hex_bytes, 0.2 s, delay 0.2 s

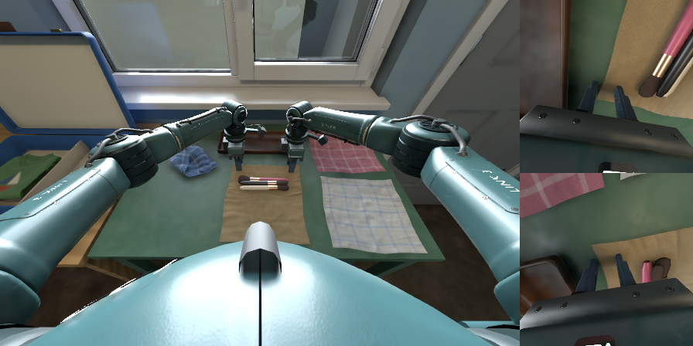R 115 504 463, -1 100 -4, 0 -4 -100, 32. L -76 504 472, 0 100 -4, 0 -4 -100, 31. Base. Head 0 50. Camera 1267, 0 76 65, 100 0 0

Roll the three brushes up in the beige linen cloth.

7F8827806800800800CFF8038357FA8197E87F9D28800800800800800
